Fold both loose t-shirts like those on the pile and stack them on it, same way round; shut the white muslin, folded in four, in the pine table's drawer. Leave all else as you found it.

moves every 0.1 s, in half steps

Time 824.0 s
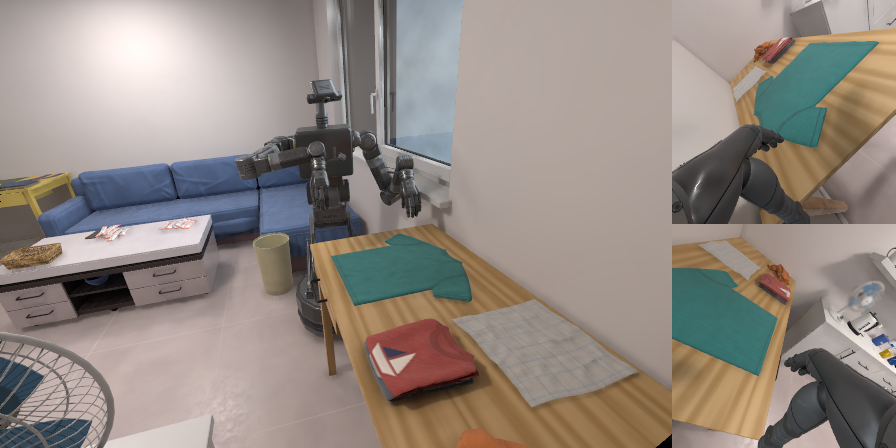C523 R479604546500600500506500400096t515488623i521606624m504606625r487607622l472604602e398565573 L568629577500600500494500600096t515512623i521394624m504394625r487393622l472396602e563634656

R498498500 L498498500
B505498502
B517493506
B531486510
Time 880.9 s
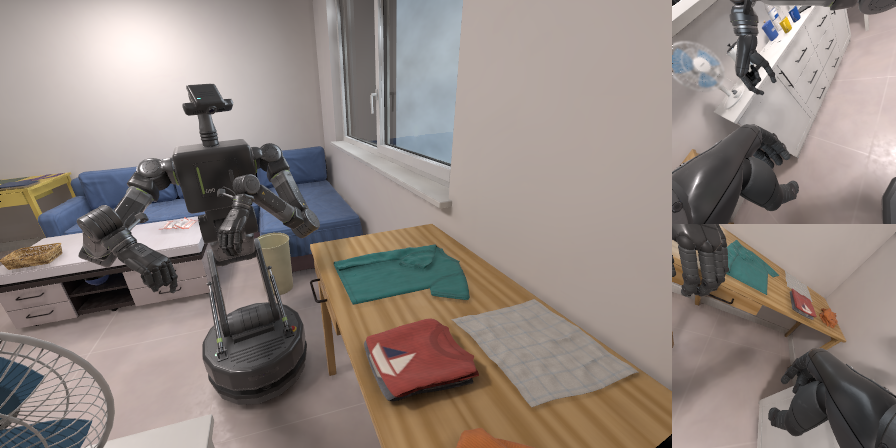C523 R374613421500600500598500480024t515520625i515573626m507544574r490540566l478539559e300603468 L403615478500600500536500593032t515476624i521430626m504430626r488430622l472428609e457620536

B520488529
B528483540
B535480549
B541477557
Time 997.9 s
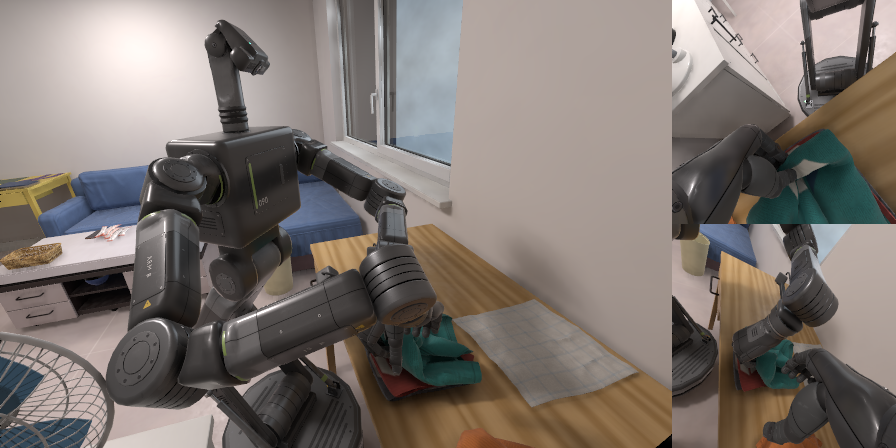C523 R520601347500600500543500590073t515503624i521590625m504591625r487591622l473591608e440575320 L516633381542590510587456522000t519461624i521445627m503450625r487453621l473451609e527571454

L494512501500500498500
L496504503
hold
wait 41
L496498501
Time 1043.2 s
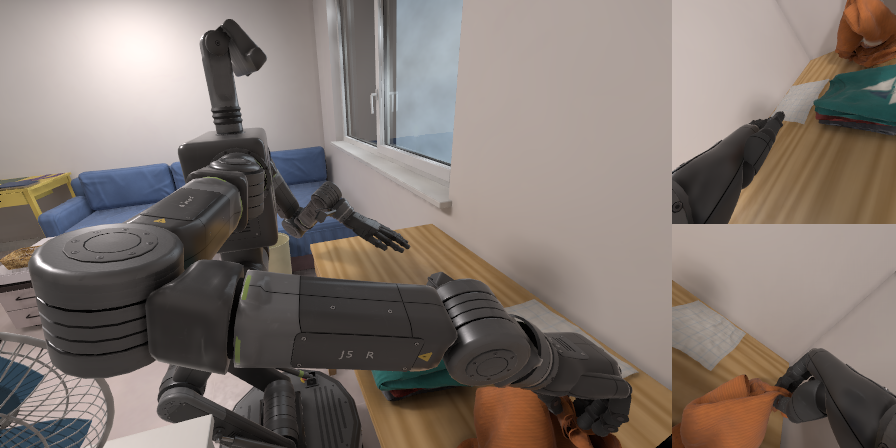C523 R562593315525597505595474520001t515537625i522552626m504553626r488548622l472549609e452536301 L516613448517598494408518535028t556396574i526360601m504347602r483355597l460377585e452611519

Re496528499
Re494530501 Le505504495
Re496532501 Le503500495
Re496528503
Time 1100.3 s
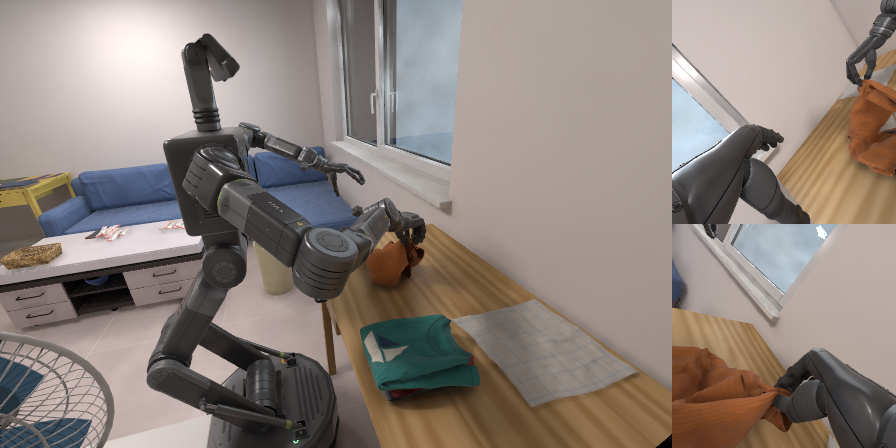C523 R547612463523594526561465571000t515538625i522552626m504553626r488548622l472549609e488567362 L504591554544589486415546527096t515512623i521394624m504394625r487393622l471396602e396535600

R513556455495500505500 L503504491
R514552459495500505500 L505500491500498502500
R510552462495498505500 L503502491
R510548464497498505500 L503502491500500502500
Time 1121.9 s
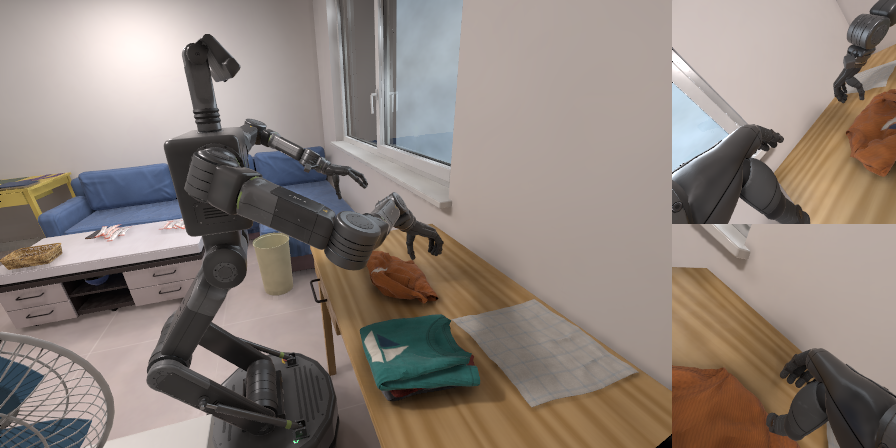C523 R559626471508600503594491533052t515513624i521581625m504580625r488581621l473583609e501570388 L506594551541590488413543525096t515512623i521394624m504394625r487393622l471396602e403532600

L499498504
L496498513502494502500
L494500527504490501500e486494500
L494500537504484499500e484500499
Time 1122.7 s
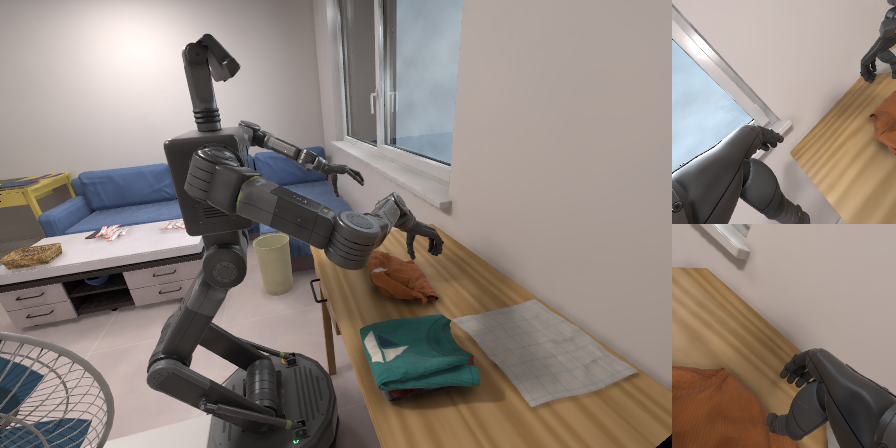C523 R560626471509600503594491533052t515513624i521581625m504580625r488581621l473583609e501570388 L504595567541591499409541508096t515512623i521394624m504394625r487393622l471396602e395534599

L473512573502466502500e457528497
L469518574500464502500e457532495
L466524568496462503500e458538493
Re500504500 L465532562494462503500e462550490
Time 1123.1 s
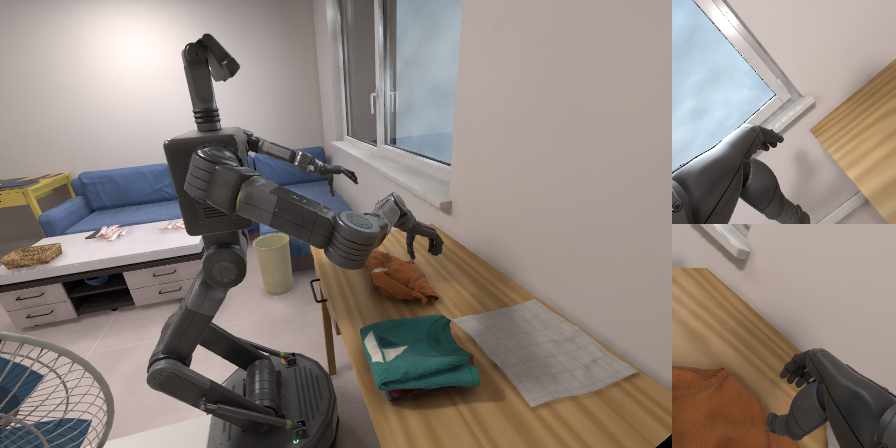C523 R559626471509600503594491533052t515513624i521581625m504580625r488581621l473583609e501570388 L498599582539592508410540485096t515512623i521394624m504394625r487393622l471396602e386540598

L468538550492462503500e466562487
L471544535488462504500e477570485
L475558518485464506500e485582482
L484558501485470508500e497580482
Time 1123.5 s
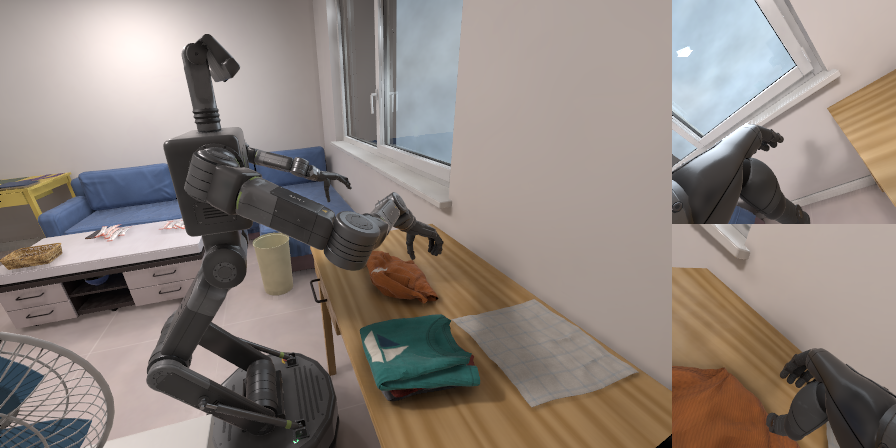C523 R559626471509600503594491533052t515513624i521581625m504580625r488581621l473583609e501570388 L492609591534594510416535459096t515512623i521394624m504394625r487393622l471396602e380554595

R500498498 L495560481483474509500e511582480
L504558461483478509500e523582478
L515554443483482509500e537582476
L526548425483488509500e550580474
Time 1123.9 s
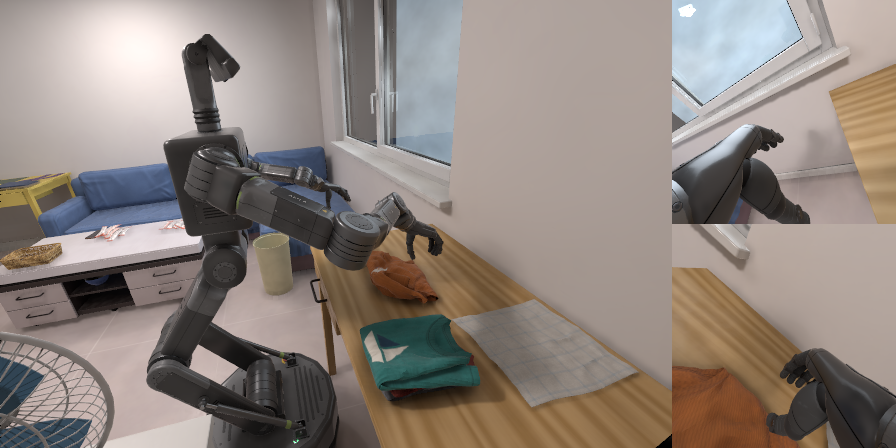C523 R559626471509600503594491533052t515513624i521581625m504580625r488581621l473583609e501570388 L492621584526596503422523442096t515512623i521394624m504394625r487393622l471396602e385571591

L536538411483494509500e563570474
L541528402487498510500e573562474
L546518395489502510500e583554473
L547506389493506509500e589544472
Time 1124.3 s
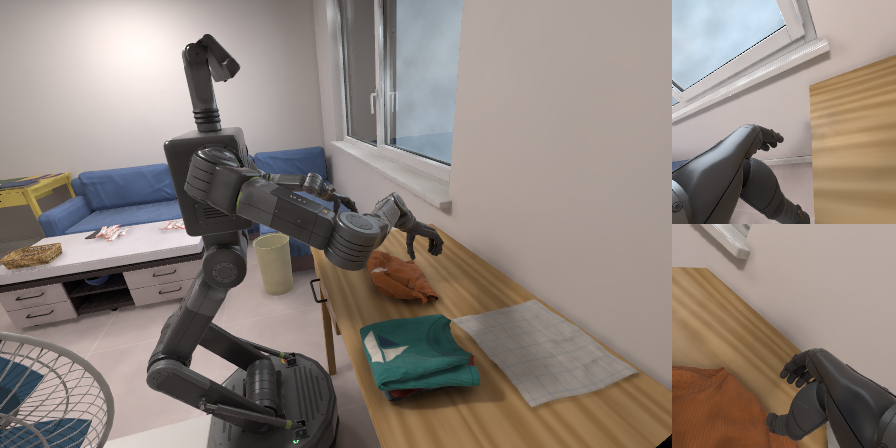C523 R559626471509600503594491533052t515513624i521581625m504580625r488581621l473583609e501570388 L500628564520598494422512438096t515512623i521394624m504394625r487393622l471396602e399585585

L547494389497510507500e591532471
L543486392499512506500e593522471
L538480399503514506500e591512471
L533476405507514505500e587502474
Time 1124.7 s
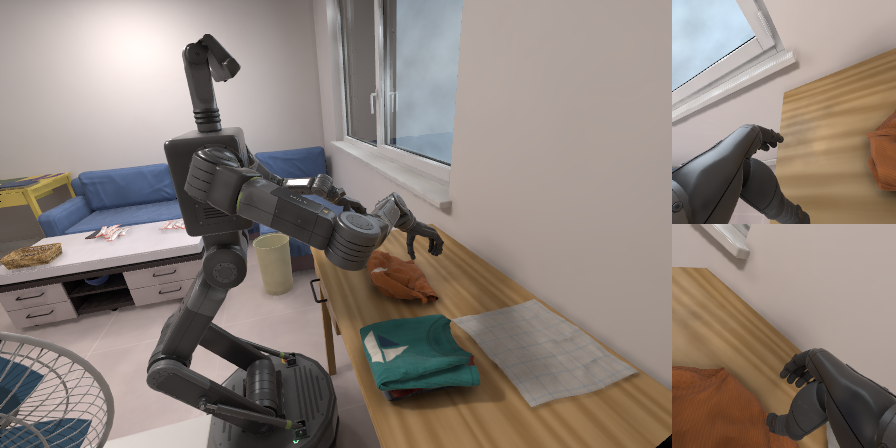C523 R560626471508600503594491533052t515513624i521581625m504580625r488581621l473583609e501570388 L509627542514599492417508444096t515512623i521394624m504394625r487393622l471396602e418590579

L528472412509514503500e583496473
L522470422509512503500e577492473
L517470432510512500500e569488477
L515470443510512500500e561484478
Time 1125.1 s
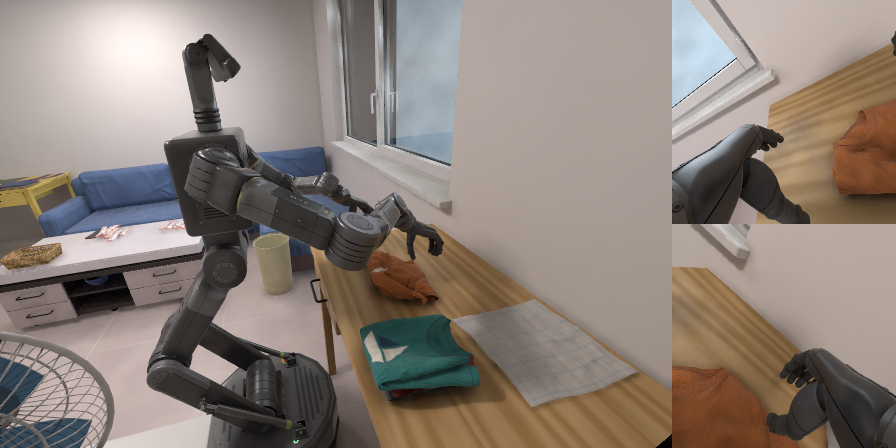C523 R560626471508600503594491533052t515513624i521581625m504580625r488581621l473583609e501571388 L515621526512599498412510453096t515512623i521394624m504394625r487393622l471396602e434588574

L513474453510510500500e551482480
L508478462510508498500e542484483
L505482471508506499500e534486486
L503486479506504499500e525490490
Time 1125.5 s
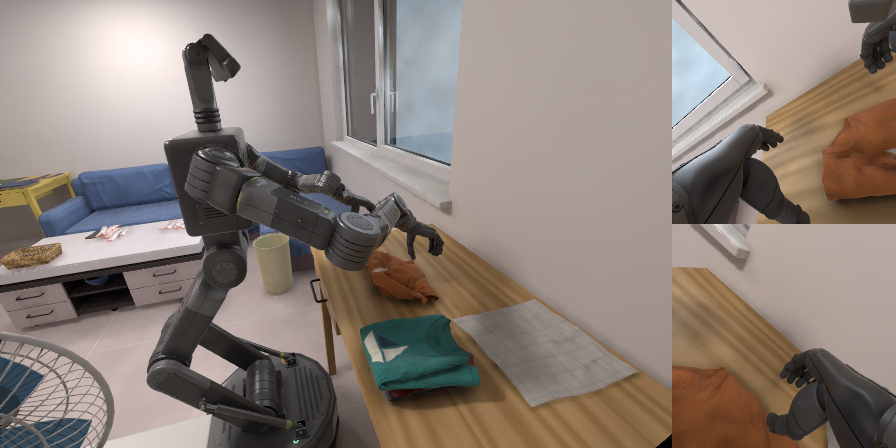C523 R560626470508600503594491533052t515513624i521581625m504580625r488581621l473583609e501570388 L517617518513599504410513459096t515512623i521394624m504394625r487393622l471396602e443585570

L500490488e515494494
hold
hold
hold
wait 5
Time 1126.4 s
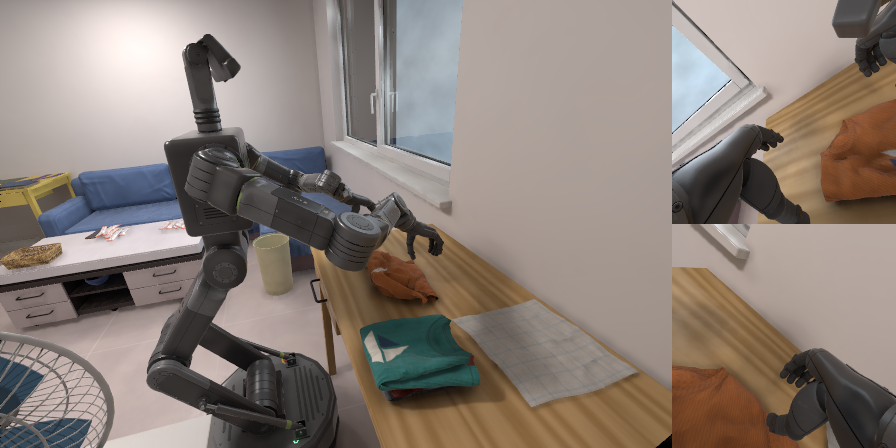C523 R560626470508600503594491533052t515513624i521581625m504580625r488581621l473583609e501570388 L517616517513599505410514460096t515512623i521394624m504394625r487393622l471396602e445584570

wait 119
R500498502t500502500i500499500m500499500r500499500 L502500500500496502500t500496501i500504501m500502500r500502500
R501498504500502500500t500503500r500498500l500498500 L504504499500490502500t500487501i500511501m500507500r500507500l501504502
R501500506500502502500t501508499i500496500m500498500 L506506499498486502500t500482501i500515501m500512500r500512500l501508504
R501500506500502502500t500502500i500499500m500499500l500498500 L504508499498482502500t500485501i500513500m500513500r500512500
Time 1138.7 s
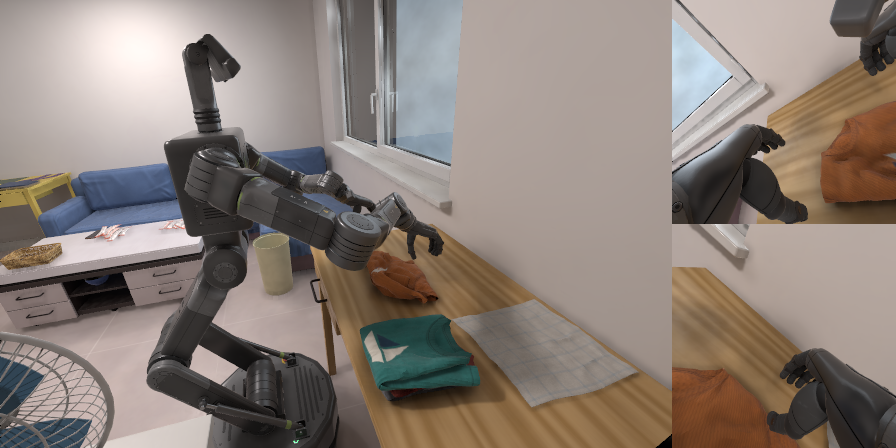C523 R560626471508600503594492532048t515516624i521579625m504579625r488579621l473581609e501571389 L518617517511599506412512454083t515501624i521405625m504400625r487400622l472400604e447585568

R501500506500502502500t500506500i500496500m500498500 L506510499498482502500t500487500i500512500m500512500r500512500
R501502506500504502500t499497500i500499500m500499500 L506512501499482504500t500488500i500512500m500512500r500512500l500505503
R501504506498504502500 L506514501499482504500t500495500i500510500m500512500r500512500l500510503
R501506506i500501500 L506516501497480505500t500496500i500505500m500510500r500511500l500512503
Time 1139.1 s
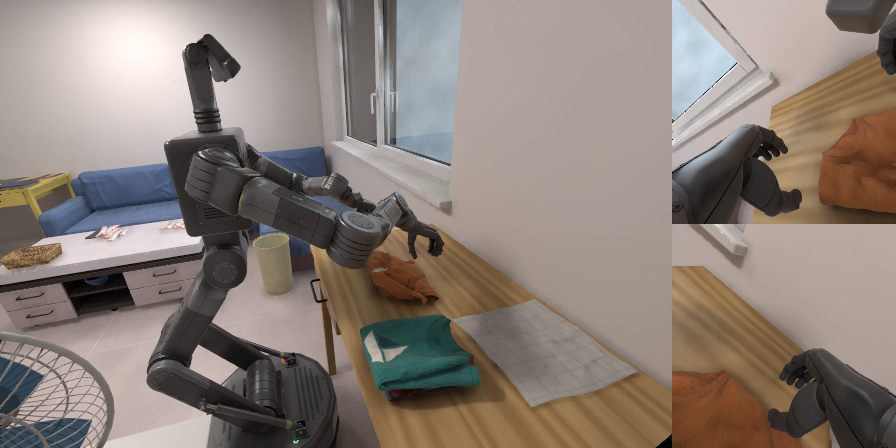C523 R560627472506600502595494530045t515517624i521577625m504578625r488579621l473581609e502571392 L520620517507600506418509443054t515486624i521420625m504416625r488415622l472408608e449588563

R501508508498502502500 L506518499496480503500t500498500i500503500m500505500r500505500l500509501
R503510506 L506520501496480503500t500499500m500499500r500503500l500505499
R501512506500504502500 L506522499497480505500t500492500i500506500m500501500
R501512506500504502500 L506522501497480505500t500501500i500501500m500501500l500496499
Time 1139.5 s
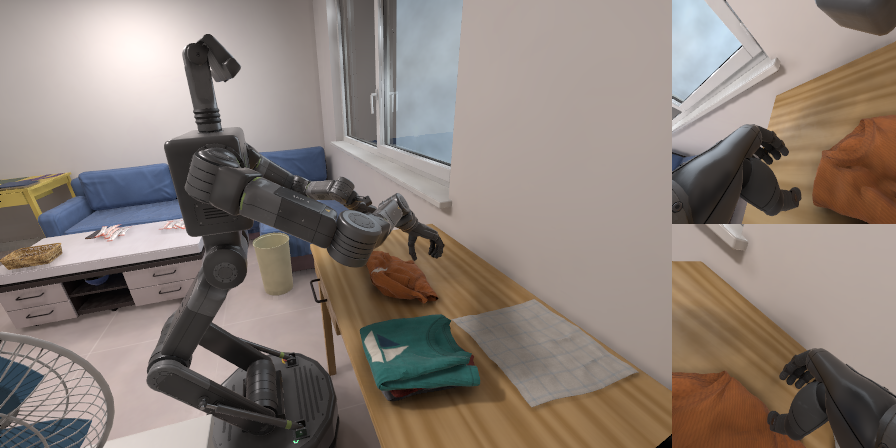C523 R561629474505600501596495528047t515516624i521578625m504578625r488579621l473581609e502572394 L521624517504600504427505432048t515484624i521423625m504420625r488421622l473419609e451590558

R501514506499502504500 L506524499497482505500t500494500i500503500m500504500l499500500
R503514504499502504500 L504526501495482505500t500502500i500497500m500501500l500501500
R503516504e502500514 L504528501495482505500
R501516504498502502500 L504528501494482503500
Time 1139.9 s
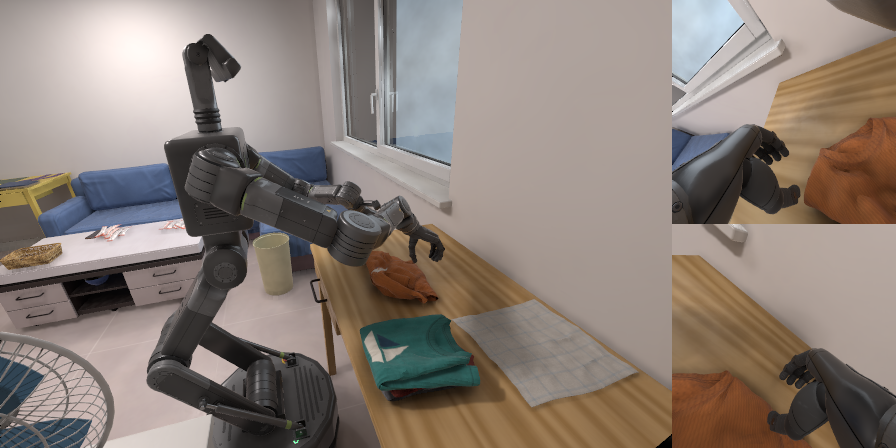C523 R562633475502600501596498527047t515516624i521578625m504578625r488579621l473581609e502573397 L522630517500600501437500423045t515482624i521423625m504422625r488421622l473419609e452592554

R501518504499504504500 L502532500494484503500e504506485
R503524504 L502534502493484505500t500501500
R501526504499502504500 L502534502493486505500
R500526502 L502534500494490503500
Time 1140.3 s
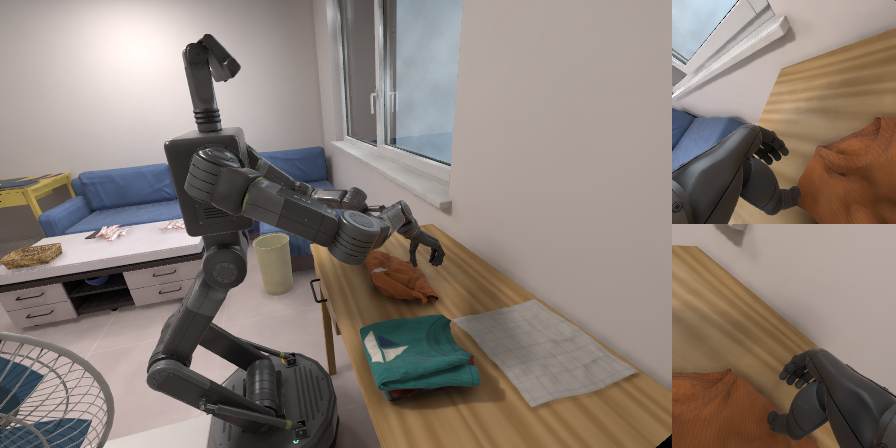C523 R562638476499600500597501525047t515516624i521578625m504578625r488579621l473581609e502574400 L523637517497600496446495416047t515484624i521422625m504422625r488421622l473419609e452594551

R500524500 L500532500498494500500
R498524500 L498528500
R498522500 L498524498
R498520500 L498520500500500500500
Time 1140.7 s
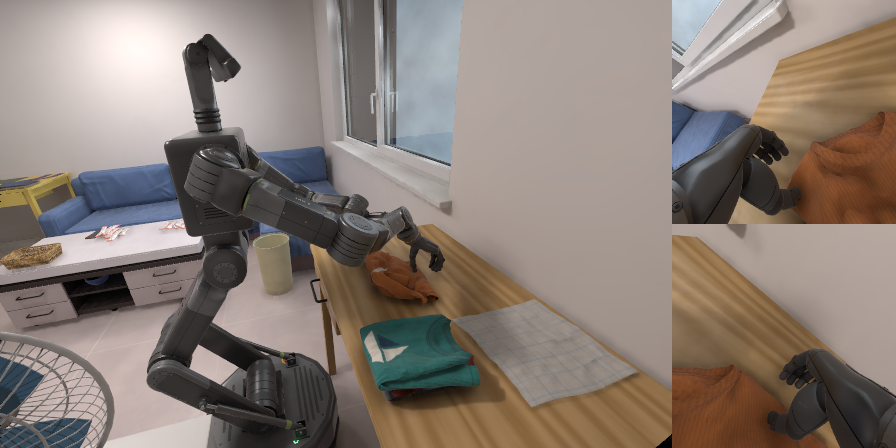C523 R562643476499600500597501525047t515516624i521578625m504578625r488579621l473581609e501576402 L523644517496600495448493415047t515484624i521422625m504422625r488421622l473419609e451596549

R500520498 L498518500
R498518500 L498516500
R498516500 L498514500
R498512500 L498512500
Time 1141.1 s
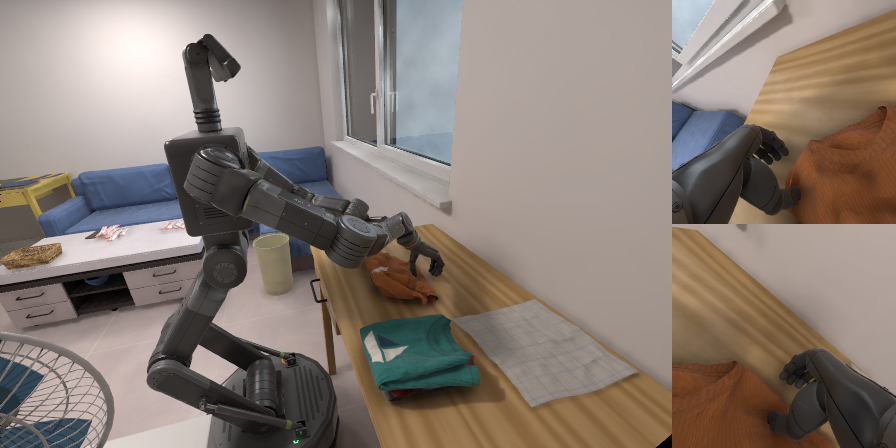C523 R563648476499600500597501525047t515516624i521578625m504578625r488579621l473581609e500578404 L523647517496600495448493415047t515484624i521422625m504422625r488421622l473419609e450597548

R498506500
hold
Rt501501501
hold
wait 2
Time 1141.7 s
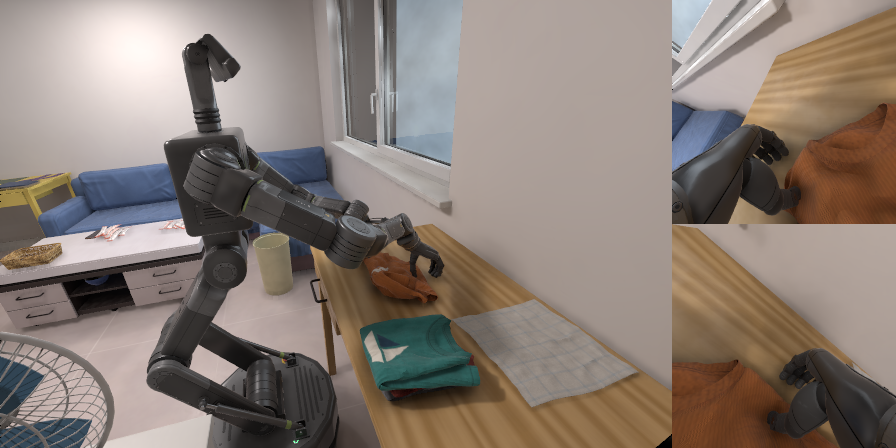C523 R563648476498600500597502525047t515516625i521578625m504578625r488579621l473581609e500579404 L523648517496600494448493415047t515484624i521422625m504422625r488421622l473419609e450597548

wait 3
R496502499t501503500i500499500m500498500r500499500l500499500 L497500496t499499500i500502500m500501500r500502500l500501500
R493504497t501506500i500495500m500495500r500495500l500496500 L495502495t500495500i500505500m500505500r500505500l500504500
R491504497 L495502495r500505500
R491504497t500506500i500495500m500495500r500495500l500496500 L495502495t500496500i500505500m500505500r500505500l500504500
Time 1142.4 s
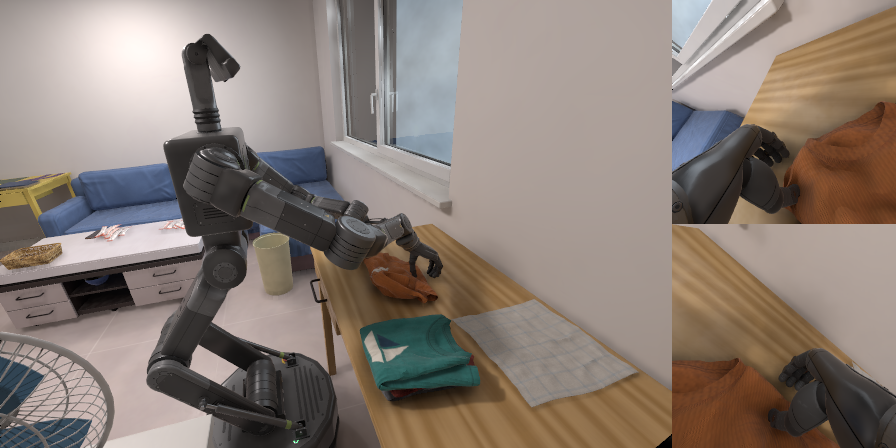C523 R562648475498600500597502525039t515519625i521573625m504573625r488575621l473577609e500579403 L523648516496600494448493415039t515480624i521426625m504426625r488426622l473423609e450598548

R491504497t500505500i500496500m500495500r500495500l500496500 L495502495t500496500i500505500m500505500r500505500l500504500
R491506497t500505500i500496500m500495500r500495500l500496500 L495502495i500505500m500505500r500505500l500504500
R491506497t501505500i500496500m500495500r500495500l500496500 L495502493t500497500i500505500m500505500r500505500l500504500
R493506495t501505500i500496500m500495500r500495500l500495500 L495502493t500496500i500505500m500505500r500505500l500505500
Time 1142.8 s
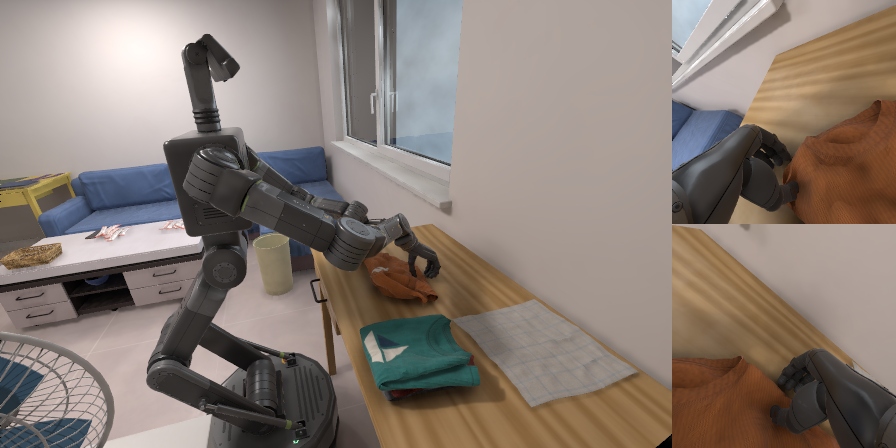C523 R560648475498600500597502525029t514524625i521568625m504567625r488569621l472572609e499579403 L522648515496600494448493415029t516476624i521432625m504432625r488432622l473428609e450598547

R493506495t501506500i500496500m500495500r500495500l500495500 L495502493i500505500m500505500r500505500l500505500
R491506495t501506500i500496500m500495500r500495500l500495500 L495502495t499497500i500505500m500505500r500505500l500505500
R491506497t501506500i500496500m500495500r500495500l500495500 L495504495t499497500i500505500m500505500r500505500l500505500
R493508497t501506500i500496500m500495500r500495500l500495500 L495504493i500506500m500505500r500506500l500505500
